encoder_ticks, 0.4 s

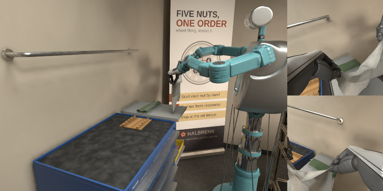R joints 97 36 -96 108 48 -54 98, 537 -43 1253, 17 46 -87, 99 -4 17, 0, tips 14 44 125, 22 50 125, 7 52 127. L joints 70 52 -70 110 50 -53 72, 535 151 1202, 14 -44 -89, -99 -1 -14, 0, tips 16 -40 125, 23 -52 126, 4 -45 123. Torso joints 491. Base. Camera 181 1424 1439, 40 -88 -24, -91 -42 -1
3156,2461,959,3281,2591,1435,3165,0,14,44,125,22,50,125,7,52,127,2848,2638,1250,3304,2615,1441,2864,0,16,-40,125,23,-52,126,4,-45,123,491,0,0,2048

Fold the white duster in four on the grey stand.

3127,2466,954,3287,2561,1459,3165,0,18,73,111,18,30,116,5,41,121,2921,2598,1226,3336,2575,1265,2855,0,18,-70,112,18,-30,116,5,-40,121,491,0,0,2048
